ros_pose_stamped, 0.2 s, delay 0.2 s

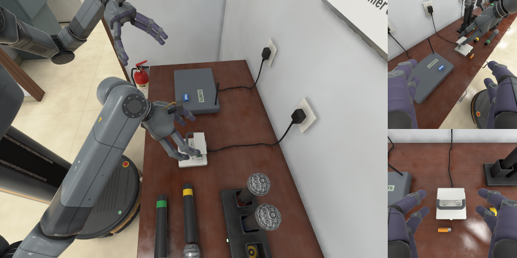R 666 -75 1001, 60 0 -80, 2 -100 1, 113, tips 22 -67 176, 22 66 176, -22 66 176, -22 -66 176. L 528 249 1125, 52 -61 -61, -77 -63 -2, 151, tips 22 88 176, 22 -88 176, -22 -88 176, -22 88 176. Camera 661 -380 1517, 4 54 -84, 100 -9 -1
right_pose: {position: {x: 0.6662, y: -0.0753, z: 1.0006}, orientation: {x: 0.950, y: 0.010, z: 0.313, w: 0.003}}
right_gripper: {position: 0.1134}
right_thumb: {thumb_x: 0.0221, thumb_y: -0.0666, thumb_z: 0.1757}
right_index: {index_x: 0.0221, index_y: 0.0660, index_z: 0.1758}
right_middle: {middle_x: -0.0221, middle_y: 0.0660, middle_z: 0.1758}
right_ring: {ring_x: -0.0221, ring_y: -0.0660, ring_z: 0.1758}
left_pose: {position: {x: 0.5282, y: 0.2491, z: 1.1248}, orientation: {x: 0.808, y: -0.388, z: 0.405, w: 0.180}}
left_gripper: {position: 0.1513}
left_thumb: {thumb_x: 0.0221, thumb_y: 0.0876, thumb_z: 0.1759}
left_index: {index_x: 0.0221, index_y: -0.0877, index_z: 0.1758}
left_middle: {middle_x: -0.0221, middle_y: -0.0877, middle_z: 0.1758}
left_ring: {ring_x: -0.0221, ring_y: 0.0877, ring_z: 0.1758}

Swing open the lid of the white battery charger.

right_pose: {position: {x: 0.6731, y: -0.0662, z: 0.9940}, orientation: {x: 0.952, y: 0.001, z: 0.306, w: 0.001}}
right_thumb: {thumb_x: 0.0221, thumb_y: -0.0660, thumb_z: 0.1760}
right_index: {index_x: 0.0221, index_y: 0.0664, index_z: 0.1758}
right_middle: {middle_x: -0.0221, middle_y: 0.0664, middle_z: 0.1758}
right_ring: {ring_x: -0.0221, ring_y: -0.0663, ring_z: 0.1758}
left_pose: {position: {x: 0.5277, y: 0.2488, z: 1.1250}, orientation: {x: 0.807, y: -0.388, z: 0.406, w: 0.181}}
